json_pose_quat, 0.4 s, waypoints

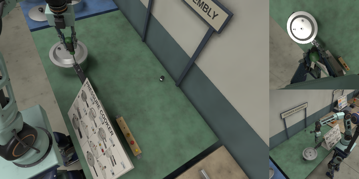R 320 350 1168, 0 0 -100, 92 -40 0, 30. Base. Camera 246 -271 1767, 32 39 -86, 86 -49 10
{"arm": {"position": [0.320, 0.350, 1.168], "rotation": [0.001, -0.838, -0.546, 0.001], "gripper": 0.030}, "base": [0.000, 0.000, 0.000]}

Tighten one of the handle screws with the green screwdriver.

{"arm": {"position": [0.321, 0.350, 1.167], "rotation": [0.000, -0.982, -0.191, 0.002], "gripper": 0.021}}
